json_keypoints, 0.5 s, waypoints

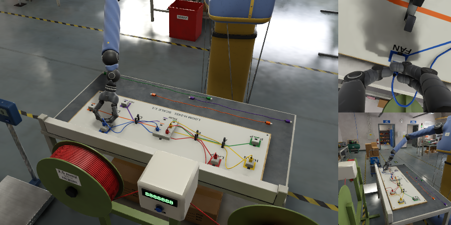R 789 -727 66, 54 -15 -83, 8 99 -13, 0, tips 0 -14 161, 15 -2 156, -15 16 161. Base. Camera 1975 -197 1184, -76 -10 -64, -13 99 0
{"arm": {"points": [723.7, -709.3, 165.4, 788.3, -736.9, 67.5, 789.8, -717.1, 65.0], "thumb": [0.0, -13.9, 160.8], "index": [15.2, -1.7, 156.1], "middle": [-15.2, 16.2, 160.8]}, "base": [0.0, 0.0, 0.000]}

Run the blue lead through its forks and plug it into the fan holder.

{"arm": {"points": [725.9, -709.9, 154.5, 789.6, -737.6, 56.2, 790.9, -717.8, 53.5], "thumb": [0.0, 5.3, 146.5], "index": [15.2, -6.3, 152.5], "middle": [-15.2, -3.5, 151.7]}, "base": [0.0, 0.1, 0.000]}
